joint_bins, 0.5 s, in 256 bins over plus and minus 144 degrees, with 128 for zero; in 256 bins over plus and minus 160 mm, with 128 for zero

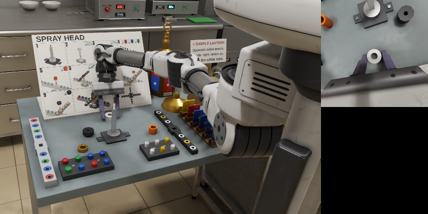R joints 39 87 -99 44 -72 103 -149, 815 -160 18, -38 20 -90, 44 90 1, 42. Torso joints 635. Base. Camera 45 507 590, 56 -69 -46, -75 -66 9

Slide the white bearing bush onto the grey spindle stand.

129 129 129 129 129 129 129 0 128 128 128 128
